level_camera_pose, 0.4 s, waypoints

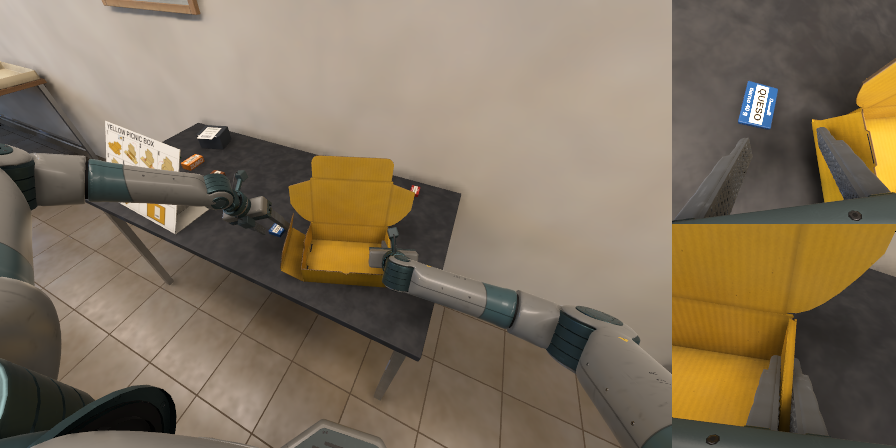R 167 676 553, 7 58 81, 100 -2 -8, 9. L -201 631 588, 34 87 35, 94 -33 -7, 77. Base. Head 15 46. Camera 710, 0 72 69, 100 0 0
R542669388507558581600498492009 L450658397534587535594467493077 B500500500 E500500

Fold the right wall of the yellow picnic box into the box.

R542672388509559580600496492004 L475654395552578535585447493078 E499500
